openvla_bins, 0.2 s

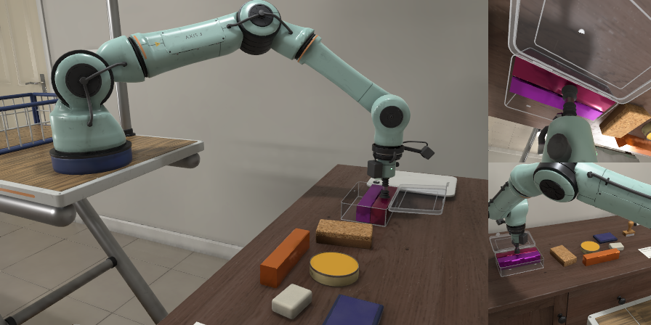R 333 82 978, 3 96 28, 24 26 -94, 0. Camera 395, -3 -96 -27

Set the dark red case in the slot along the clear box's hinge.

128 128 128 128 128 128 255
